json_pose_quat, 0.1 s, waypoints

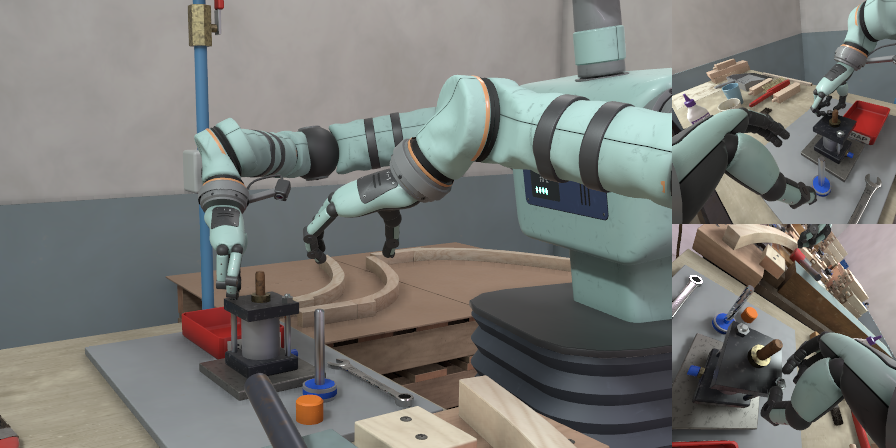R 549 -43 114, 0 -1 -100, 25 97 -1, 11, tips 15 23 91, 15 56 91, 6 36 59. L 448 129 200, -11 -56 -82, -98 20 0, 60, tips 12 -3 105, 20 -75 105, 6 -76 105. Base. Camera 706 865 346, -30 -94 -15, -95 31 0
{"right": {"position": [0.549, -0.043, 0.114], "rotation": [0.002, -0.127, -0.992, 0.003], "gripper": 0.011, "thumb": [0.015, 0.023, 0.091], "index": [0.015, 0.056, 0.091], "middle": [0.006, 0.036, 0.059]}, "left": {"position": [0.448, 0.129, 0.200], "rotation": [0.232, 0.604, -0.739, 0.191], "gripper": 0.060, "thumb": [0.012, -0.003, 0.105], "index": [0.020, -0.075, 0.105], "middle": [0.006, -0.076, 0.105]}, "base": [0.000, 0.000, 0.000]}

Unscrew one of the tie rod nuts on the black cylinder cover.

{"right": {"position": [0.549, -0.042, 0.114], "rotation": [0.002, -0.234, -0.972, 0.002], "thumb": [0.016, 0.022, 0.091], "index": [0.014, 0.056, 0.092], "middle": [0.005, 0.036, 0.061]}, "left": {"position": [0.449, 0.130, 0.200], "rotation": [0.232, 0.607, -0.735, 0.193]}}
